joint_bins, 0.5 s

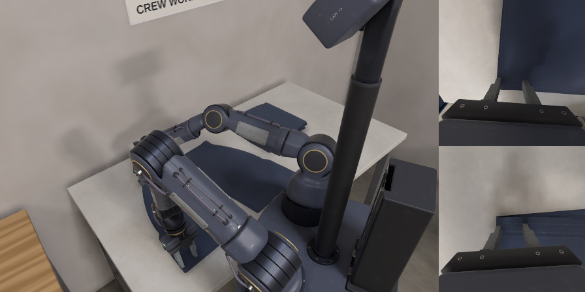R joints -3 83 7 39 -45 49 46, 725 -132 18, 29 -10 -95, -32 -95 0, 45. L joints -17 59 -8 107 -24 36 17, 368 114 19, -25 8 -97, -32 -95 0, 45. Torso joints 583. Base. Camera -58 594 983, 39 -68 -62, -88 -47 -5

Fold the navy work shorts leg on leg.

128 131 129 123 129 129 126 105 129 131 128 127 128 126 128 105 128 128 128 128
